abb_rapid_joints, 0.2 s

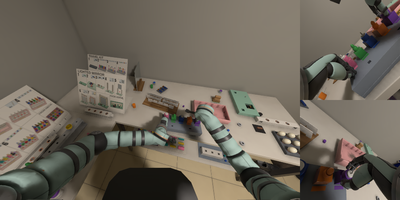R joints 15 31 -17 105 36 -112 102, 459 -328 90, 0 -1 -100, 72 -70 1, 30, tips 12 18 104, 20 60 105, 5 61 105. L joints 46 8 -79 82 6 -80 110, 445 -100 55, 37 -9 -92, -90 23 -38, 0, tips 13 -42 103, 20 -41 105, 6 -43 105. Torso joints 343. Base. Head 0 45. Camera 92 -1 673, 68 0 -73, 0 -100 0
T_ROB_R: MoveAbsJ [15.2,30.9,-17.1,104.7,35.6,-111.6,102.3], vmax, fine, tool0;
T_ROB_R: g_MoveTo 30.3;
T_ROB_R: Set_thumb [12.3,17.6,104.0];
T_ROB_R: Set_index [20.2,60.3,105.1];
T_ROB_R: Set_middle [5.3,60.7,105.0];
T_ROB_L: MoveAbsJ [46.2,8.3,-79.2,81.9,6.0,-79.8,110.1], vmax, fine, tool0;
T_ROB_L: g_MoveTo 0.0;
T_ROB_L: Set_thumb [12.8,-41.8,103.2];
T_ROB_L: Set_index [19.9,-41.3,105.3];
T_ROB_L: Set_middle [5.6,-42.6,105.2];
Set_torso [342.9];
Set_base [0.0,0.0,0.0];
Set_head [0.1,45.0];

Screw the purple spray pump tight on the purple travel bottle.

T_ROB_R: MoveAbsJ [13.6,43.8,-21.6,107.0,42.3,-89.1,79.7], vmax, fine, tool0;
T_ROB_R: g_MoveTo 30.4;
T_ROB_R: Set_thumb [12.3,17.4,104.0];
T_ROB_R: Set_middle [5.2,61.2,104.9];
T_ROB_L: MoveAbsJ [46.2,8.2,-79.5,80.9,6.0,-78.9,110.2], vmax, fine, tool0;
T_ROB_L: Set_thumb [13.7,-42.5,103.1];
T_ROB_L: Set_index [19.0,-39.1,104.9];
T_ROB_L: Set_middle [5.4,-39.3,104.1];
